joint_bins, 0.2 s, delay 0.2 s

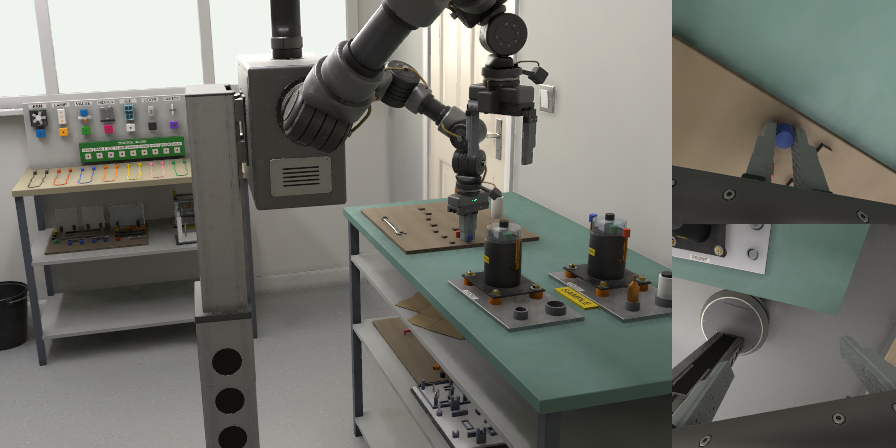R joints -28 139 49 131 -65 36 141, 389 -301 392, 0 0 -100, 50 -87 0, 110. L joints 89 35 -124 77 -55 6 68, 568 357 28, 0 0 -100, -92 -40 0, 17. Torso joints 832. Base. Camera -134 -1605 666, 16 95 -28, 98 -18 -3

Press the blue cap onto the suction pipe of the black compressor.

128 128 128 127 128 128 127 255 135 121 134 145 119 124 142 19 128 128 128 128
